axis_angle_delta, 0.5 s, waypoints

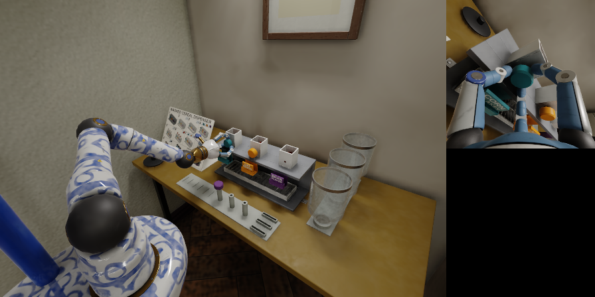R 695 170 188, 98 -9 -19, 1 -87 49, 38, tips 0 -25 146, 26 14 146, -22 15 146. Base. Camera -14 -400 716, 65 55 -52, 60 -79 -8

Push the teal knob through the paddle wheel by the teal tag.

position: 0.0 0.0 -0.1; rotation: 0.86 -0.36 0.35 0.2; gripper: 4.8; thumb: 0.0 -0.5 0.0; index: 0.3 0.2 0.0; middle: -0.6 0.2 0.0
base: 0.0 0.0 0.0
